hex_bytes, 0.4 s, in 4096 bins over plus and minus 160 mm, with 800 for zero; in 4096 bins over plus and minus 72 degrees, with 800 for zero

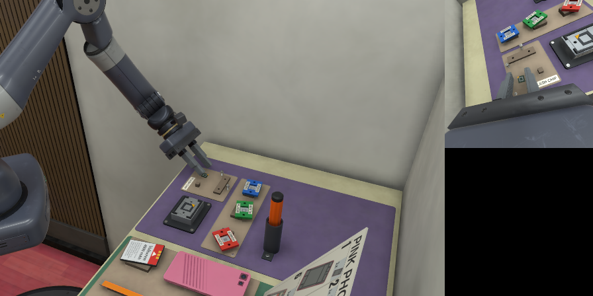R -42 684 885, 66 65 -38, -50 0 -87, 27. Base. Camera 714, 1 57 82, 100 -1 0

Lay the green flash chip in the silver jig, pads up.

774803881800800800C95800800800
